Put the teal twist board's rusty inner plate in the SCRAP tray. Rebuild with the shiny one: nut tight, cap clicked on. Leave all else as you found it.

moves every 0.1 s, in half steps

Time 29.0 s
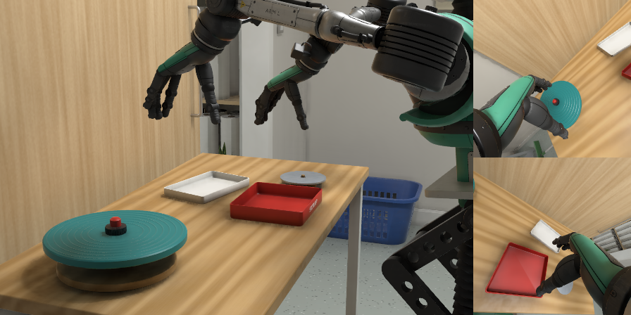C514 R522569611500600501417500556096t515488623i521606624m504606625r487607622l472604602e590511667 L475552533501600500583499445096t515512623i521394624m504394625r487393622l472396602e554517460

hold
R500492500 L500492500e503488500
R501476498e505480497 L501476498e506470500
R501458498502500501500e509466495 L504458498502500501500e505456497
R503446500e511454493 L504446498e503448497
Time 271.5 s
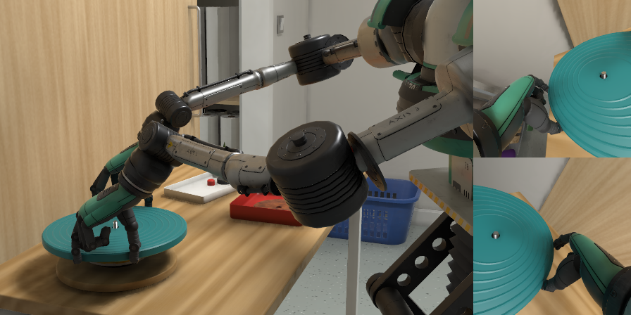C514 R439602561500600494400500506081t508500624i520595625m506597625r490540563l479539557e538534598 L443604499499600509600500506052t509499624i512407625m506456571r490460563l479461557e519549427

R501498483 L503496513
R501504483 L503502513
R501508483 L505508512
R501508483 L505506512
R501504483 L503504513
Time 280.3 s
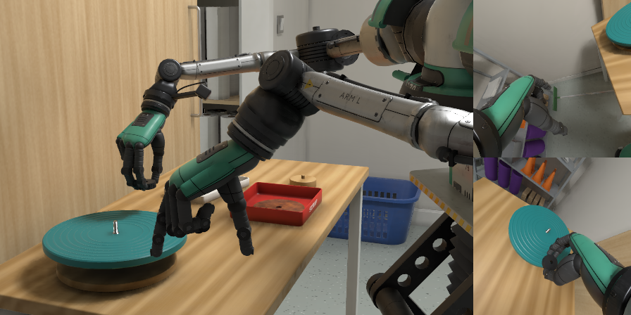C514 R450588557501600501451501413030t515524624i524568625m506570625r490543556l478542551e539531599 L486573430500600500600500505064t516507624i516400625m506456574r490460566l479461560e561529361

R455504371499452502500t501513497m500492497e406518416
R457508377499454502500t501514497i499495499m500491497
R469514409499464502500
R483524446500476500500
R494522479500486500500
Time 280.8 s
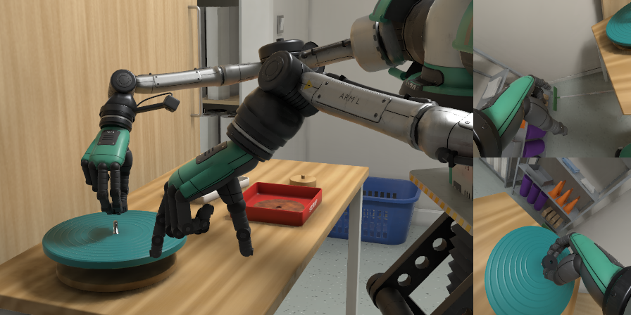C514 R441591531501600500484500401029t515525624i523568625m507570625r490543556l478542551e520536579 L486573430500600500600500505064t516507624i516400625m506456574r490460566l479461560e561529361

R500516494t501509498i500498499m499493498
hold
R499502502502500501500
R500498500
hold
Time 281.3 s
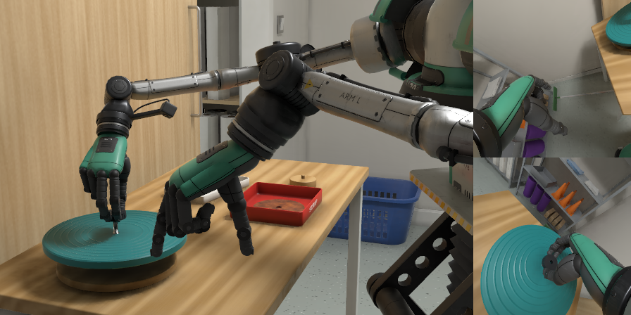C514 R440593530500600501487501401030t516525624i524569625m506570625r490543556l478542551e519536577 L486573430500600500600500505064t516507624i516400625m506456574r490460566l479461560e561529361

hold
hold
R497500500
R496502499
R496504499
R498506499
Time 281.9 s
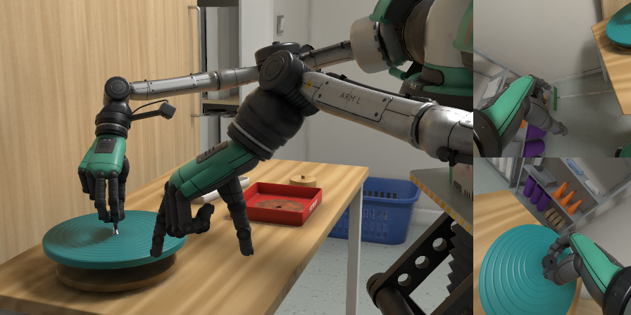C514 R440594530500600501487501401030t516525624i524569625m506570625r490543556l478542551e519537576 L486573430500600500600500505064t516507624i516400625m506456574r490460566l479461560e561529361

R500510500
R500512500
R500512500
R500512500
R500510500t499511498i499497500
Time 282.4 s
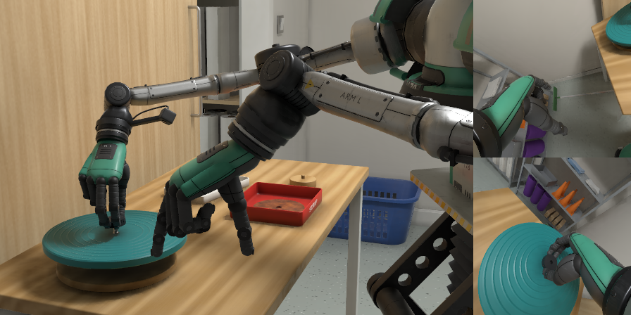C514 R440597530500600501487501401030t516524624i524569625m506570625r490543556l478542551e519538575 L486573430500600500600500505064t516507624i516400625m506456574r490460566l479461560e561529361

Rt498510498
hold
Rt499512497
Rt499515496i500496499m500492497
R499506502
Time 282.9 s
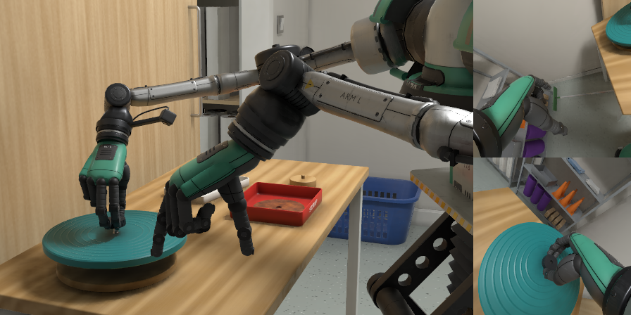C514 R440597530500600501487501401029t515525624i524568625m506570625r490543556l478542551e519538575 L486573430500600500600500505064t516507624i516400625m506456574r490460566l479461560e561529361

R499510502t499514497
R497514500
R497512500
R497508500
R497504500
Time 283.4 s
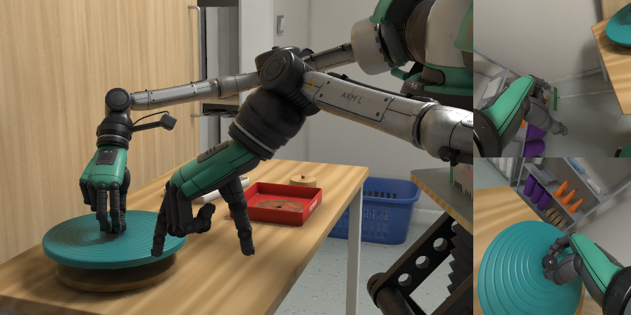C514 R440599530500600501487501401029t515525624i524568625m506570625r490543556l478542551e519539574 L486573430500600500600500505064t516507624i516400625m506456574r490460566l479461560e561529361

R497504500500508500500
R497504500500522500500
R497506500500552500500e531496547
R496506502502580501500
R497506503502592501500
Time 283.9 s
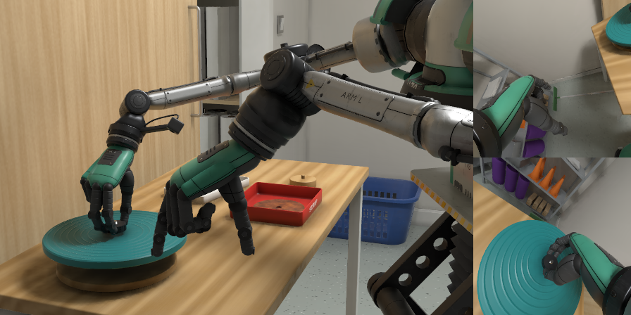C514 R440599530501600501449501414029t515525624i524568625m506569625r490543556l478542551e524538582 L486573430500600500600500505064t516507624i516400625m506456574r490460566l479461560e561529361

R497506503502590501500
R497506503502586501500e524494528
R497504503500580503500
R497504503500572503500t500512497m500493498
R496504505500548503500t500505499i500499500m500497499
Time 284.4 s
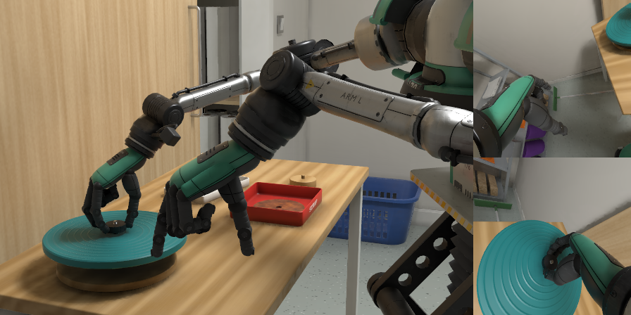C514 R440599529500600500406500465029t515524624i524568625m506570625r490543556l478542551e529536589 L486573430500600500600500505064t516507624i516400625m506456574r490460566l479461560e561529361

R496504505502522501500t500499500i500501500m500501500
Rt500499500
Rt500499500i500502500m500502500
Rt499499500i500502500m500503500
Rt499496500i500505500m500505500
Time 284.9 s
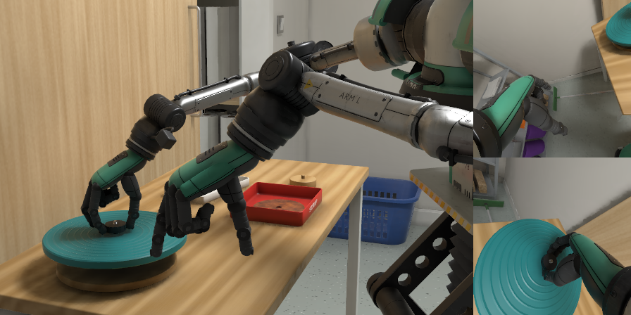C514 R440600530500600500405500470036t516521624i524571625m506573625r490543556l478542551e529537589 L486573430500600500600500505064t516507624i516400625m506456574r490460566l479461560e561529361

Rt499494500i500506500m500505500r500499502l500500503
Rr500498506l500499504
Rt500498500r500499504l501498506
Rr500497504
Rr500498504l500500502
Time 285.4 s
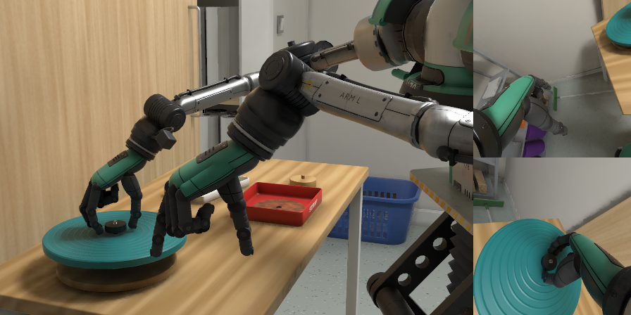C514 R440600530500600500405500470046t515516624i524577625m506577625r490540562l479540557e529537589 L486573430500600500600500505064t516507624i516400625m506456574r490460566l479461560e561529361

Rl500500502
hold
Rr500501501
Rr500501501
Rr500501501l501499501
hold
R497498495
R489498488
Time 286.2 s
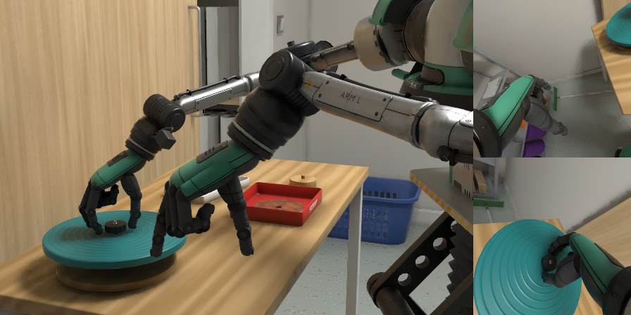C514 R439600529500600500405500470046t515516624i524577625m506577625r490540566l479539560e529537589 L486573430500600500600500505064t516507624i516400625m506456574r490460566l479461560e561529361

R486498473
R485500459
R474500457
R458500470t501504500
R452500499t500504500
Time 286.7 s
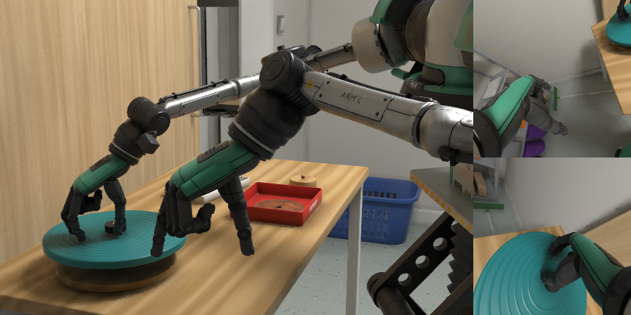C514 R432600521501600500405501470047t517514625i524577625m506577625r490540566l479539560e523539581 L486573430500600500600500505064t516507624i516400625m506456574r490460566l479461560e561529361

R455500525t499504500
R474500546
R498502556t495501499
R526502550t494497499
R547504534t494492500
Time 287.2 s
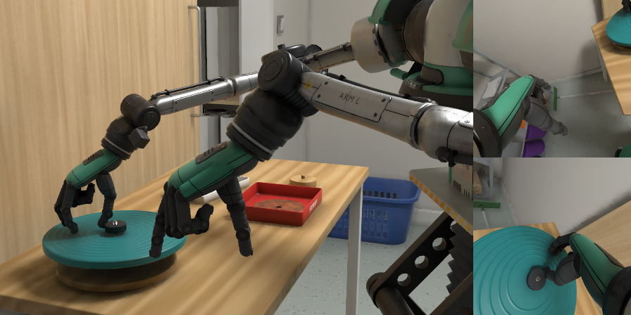C514 R429599531500600500405500470034t514528622i524577625m506577625r490540566l479539560e523538582 L486573430500600500600500505064t516507624i516400625m506456574r490460566l479461560e561529361

R556504508t496487501
R553504477t501485502
R533502455t504488502
R508502444t507494501
R479502454t507499501
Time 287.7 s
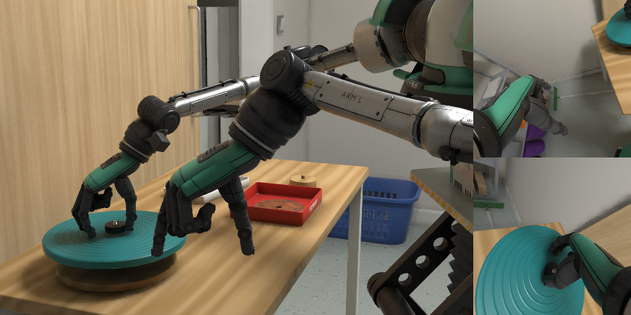C514 R437600524500600500405500470052t514510624i524577625m506577625r490540566l479539560e526539585 L486573430500600500600500505064t516507624i516400625m506456574r490460566l479461560e561529361

R459502471t504503500e468498460
R453500500t501505500
R457498524t499507500
R476500545t497506500
R496502557
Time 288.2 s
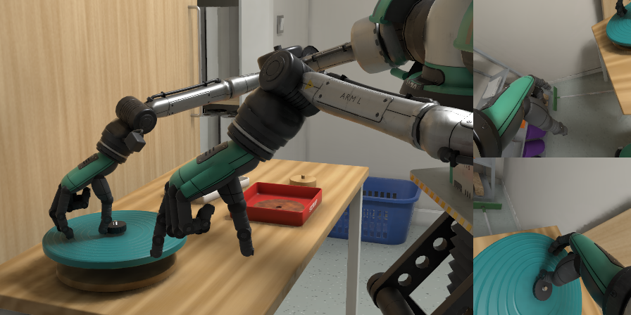C514 R427599526500600500405500470040t521522624i524577625m506577625r490540566l479539560e521539578 L486573430500600500600500505064t516507624i516400625m506456574r490460566l479461560e561529361

R524502552t492499500
R547504537t492493500
R556506508t495488501
R555506478t500485501
R533502455t503488501
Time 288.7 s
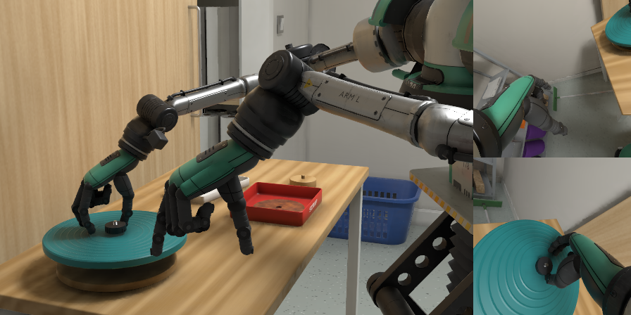C514 R437600530500600500405500470047t508515624i524577625m506577625r490540566l479539560e527538587 L486573431500600500600500505064t516507624i516400625m506456574r490460566l479461560e561529361

R508500444t506493501
R479500454t506498500
R459500471t505502500
R453502500t502505500
R457500524t500509500e481492482
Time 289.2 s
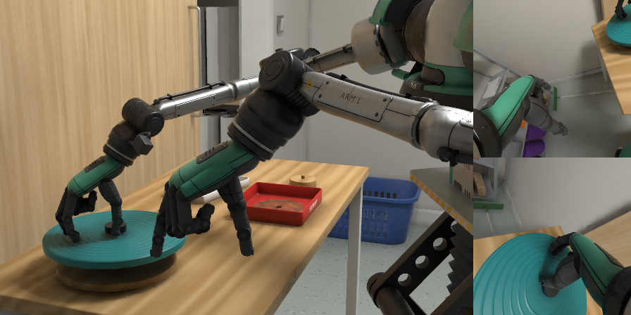C514 R430600522501600500405501470052t520510624i524577625m506577625r490540566l479539560e522540579 L486573430500600500600500505064t516507624i516400625m506456574r490460566l479461560e561529361

R474500543t498509500
R495500556t493507500
R523502553t491501500
R546504539t490495500
R558506509t493489501
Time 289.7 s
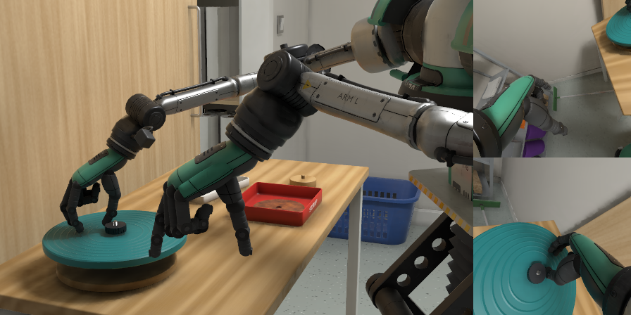C514 R432600532500600501405500470035t510527623i524577625m506577625r490540566l479539560e525538584 L486573431500600500600500505064t516507624i516400625m506456574r490460566l479461560e561529361

R555504478t499485502
R533502455t503487502
R508502444t507492501
R480502452t508498500
R459500468t508503500
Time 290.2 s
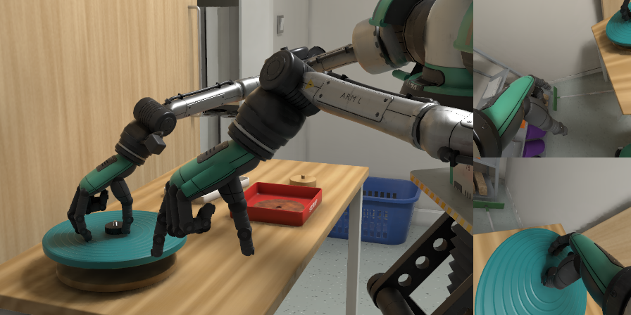C514 R435600522500600501405500470053t514509624i524577625m506577625r490540566l479539560e525540583 L486573430500600500600500505064t516507624i516400625m506456574r490460566l479461560e561529361

R452500499t505504500
R457500524t502507500
R476500545t498507500e497490503
R498502556t494505500
R526502559t492500500
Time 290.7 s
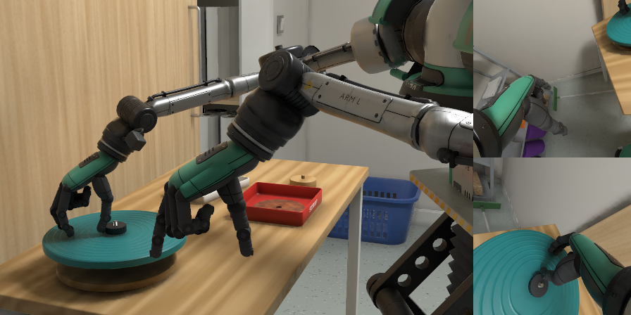C514 R427599528500600500405500470037t521525623i524577625m506577625r490540566l479539560e522539579 L486573430500600500600500505064t516507624i516400625m506456574r490460566l479461560e561529361

R552506554t490494500
R565506518t493487501
R566504477t498486501
R544498466t501495501
Rt503500500
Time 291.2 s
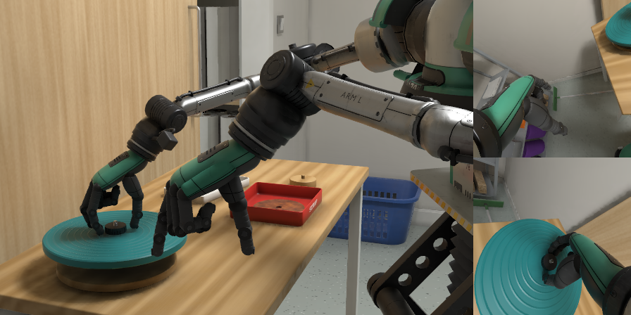C514 R440600529500600500405500470048t513514624i524577625m506577625r490540566l479539560e529538589 L486573430500600500600500505064t516507624i516400625m506456574r490460566l479461560e561529361

R503500497
hold
hold
hold
R493500496
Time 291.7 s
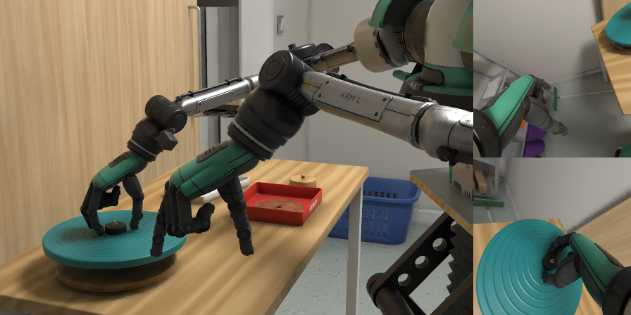C514 R440600529500600500405500470046t515516624i524577625m506577625r490540566l479539560e529538589 L486573430500600500600500505064t516507624i516400625m506456574r490460566l479461560e561529361

R484500491
R482500475
R482500459
R471500460t500503500i499501500
R455500476i499501501
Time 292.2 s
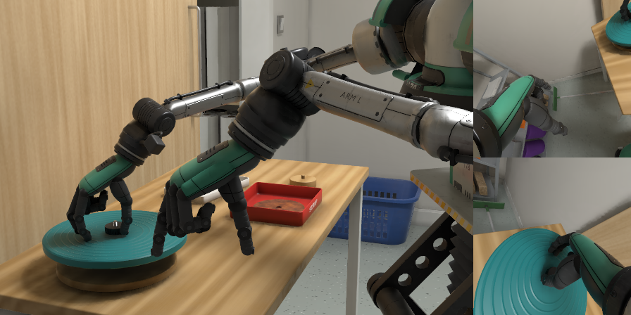C514 R435600522501600500405501470050t516511624i524577625m506577625r490540566l479539560e525540582 L486573430500600500600500505064t516507624i516400625m506456574r490460566l479461560e561529361

R451500503t500507501
R456500528t499507500
R477502549t497506500e501490508
R502502559t494502500e515488528
R532502558t493498500
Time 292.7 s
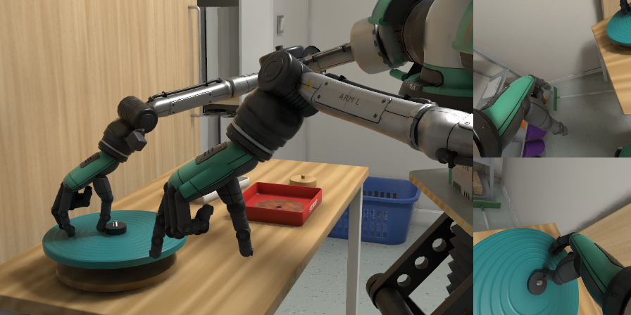C514 R428600530500600500405500470036t516526624i523577626m506577625r490540566l479539560e522539580 L486573430500600500600500505064t516507624i516400625m506456574r490460566l479461560e561529361

R554502545t494493500
R565504507t498490501
R557500472t501493500
R537502468t502497500
Rt502499500
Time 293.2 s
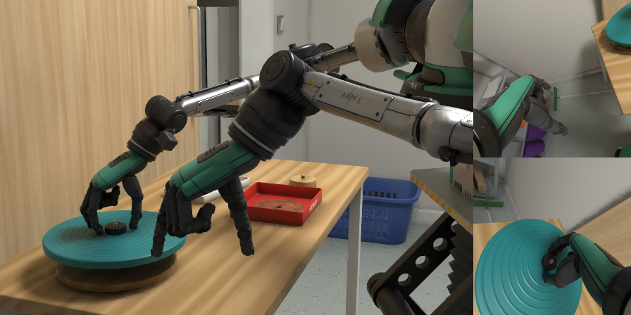C514 R440600529500600500405500470046t514516624i523578626m506577625r490540566l479539560e529538589 L486573430500600500600500505064t516507624i516400625m506456574r490460566l479461560e561529361

hold
Ri501500499
hold
hold
hold
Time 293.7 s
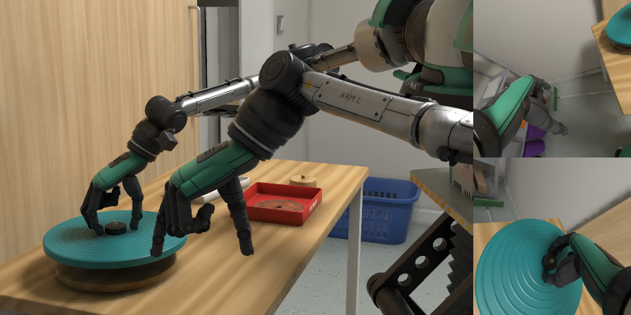C514 R440600530500600500405500470046t514516624i524577625m506577625r490540566l479539560e529538589 L486573430500600500600500505064t516507624i516400625m506456574r490460566l479461560e561529361

R501500498500488500500
R500500500498470499500
R500502503498448499500e493482502
R502502501498428499500i500499501m500501501
R500504503498424499500t501506500i500495501m500496501
